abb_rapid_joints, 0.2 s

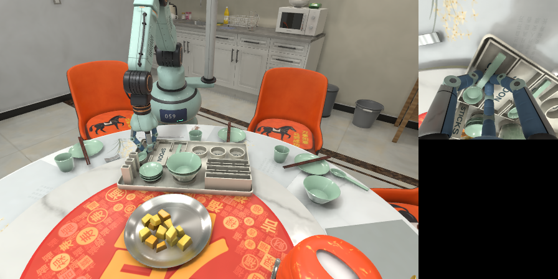R joints 11 27 105 3 37 -93, 452 -95 66, 1 0 -100, 19 98 0, 12, tips 0 -20 148, 6 8 146, -9 8 145. Torso joints 205. Base. Camera 1200 28 569, -83 12 -54, 13 99 2
MoveAbsJ [11.2,27.1,105.5,3.1,37.0,-92.6], vmax, fine, tool0;
g_MoveTo 12.0;
Set_thumb [0.0,-20.0,148.1];
Set_index [6.3,8.2,146.2];
Set_middle [-8.9,7.6,144.8];
Set_torso [205.4];
Set_base [0.0,0.0,0.0];

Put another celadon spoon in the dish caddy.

MoveAbsJ [11.2,26.9,105.5,3.1,37.2,-92.6], vmax, fine, tool0;
g_MoveTo 25.7;
Set_thumb [0.0,-25.9,147.1];
Set_index [17.3,12.2,146.1];
Set_middle [-16.9,10.6,144.9];
Set_base [-0.1,-0.1,0.0];
